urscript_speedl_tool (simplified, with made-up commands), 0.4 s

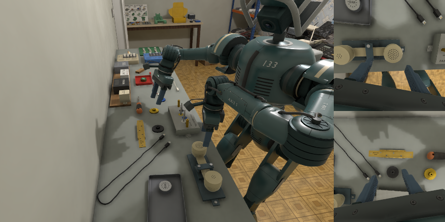R -53 453 829, -32 94 -14, -41 0 91, 58. L 138 492 609, -10 100 2, 8 -1 100, 76. Base. Camera 629, -1 53 85, 100 1 0

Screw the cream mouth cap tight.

right: speedl(in_tool([0.000, 0.000, 0.000, 0.00, 0.00, 0.00]), a=5)
right: rq_move(122)
left: speedl(in_tool([-0.059, -0.044, -0.072, -0.02, 0.35, -0.62]), a=5)
left: rq_move(78)
set_base([0.000, 0.000, 0.000])
